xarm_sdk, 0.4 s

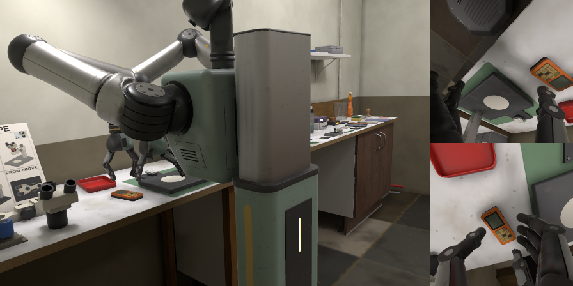R 465 90 74, -6 0 -100, -22 -98 2, 55, tips 0 -37 145, 23 35 147, 0 35 147, -23 35 147. L 338 27 79, 13 -27 -96, 74 67 -8, 126, tips 0 76 145, 23 -102 129, 0 -74 147, -23 -102 129. Base. Camera -578 661 372, 70 -69 -17, -70 -71 -4
right.set_servo_cartesian([465.2, 90.1, 73.8, 179.0, 3.6, -12.6])
right.set_gripper_position(368)
right.move_thumb(0.0, -37.1, 144.8)
right.move_index(23.0, 35.3, 146.8)
right.move_middle(0.0, 35.3, 146.8)
right.move_ring(-23.0, 35.3, 146.8)
left.set_servo_cartesian([338.2, 26.7, 78.8, -174.9, 16.5, 133.6])
left.set_gripper_position(850)
left.move_thumb(0.0, 75.5, 145.0)
left.move_index(23.0, -102.4, 128.8)
left.move_middle(0.0, -74.0, 146.6)
left.move_ring(-23.0, -102.4, 128.8)
base.move(0.0, 0.0, 0.0)

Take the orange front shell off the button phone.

right.set_servo_cartesian([457.9, 98.5, 64.1, 178.8, 4.0, 8.5])
right.set_gripper_position(371)
right.move_thumb(0.0, -37.0, 145.0)
right.move_index(23.0, 35.6, 147.0)
right.move_middle(0.0, 35.6, 147.0)
right.move_ring(-23.0, 35.7, 147.0)
left.set_servo_cartesian([338.3, 26.8, 79.1, -174.9, 16.5, 133.6])
left.move_thumb(0.0, 75.7, 144.9)
left.move_index(23.0, -102.3, 129.2)
left.move_ring(-23.0, -102.3, 129.2)
base.move(0.0, 0.1, 0.0)
